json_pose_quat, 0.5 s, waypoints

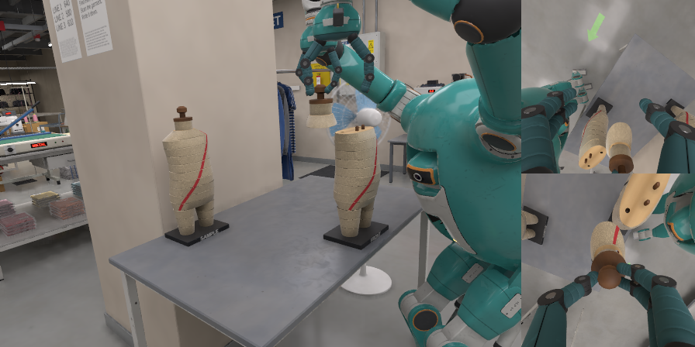R 424 9 1180, 0 -1 -100, -96 27 0, 23, tips 0 -21 145, 12 20 146, -12 20 146. L 429 203 1184, 0 0 -100, 97 -25 0, 89, tips 0 54 146, 12 -52 147, -12 -53 147. Base. Camera 609 910 1195, -2 -97 -24, -100 4 -7
{"right": {"position": [0.424, 0.009, 1.180], "rotation": [0.003, 0.603, -0.798, 0.002], "gripper": 0.023, "thumb": [0.000, -0.021, 0.145], "index": [0.012, 0.020, 0.146], "middle": [-0.012, 0.020, 0.146]}, "left": {"position": [0.429, 0.203, 1.184], "rotation": [0.002, 0.790, 0.613, 0.000], "gripper": 0.089, "thumb": [0.000, 0.054, 0.146], "index": [0.012, -0.052, 0.147], "middle": [-0.012, -0.053, 0.147]}, "base": [0.000, 0.000, 0.000]}

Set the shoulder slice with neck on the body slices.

{"right": {"position": [0.423, 0.010, 1.181], "rotation": [0.002, 0.603, -0.798, 0.003], "gripper": 0.009, "thumb": [0.000, -0.006, 0.139], "index": [0.012, 0.009, 0.142], "middle": [-0.012, 0.007, 0.142]}, "left": {"position": [0.428, 0.204, 1.185], "gripper": 0.090, "thumb": [0.000, 0.055, 0.146], "index": [0.012, -0.053, 0.147]}, "base": [-0.035, 0.047, -0.253]}
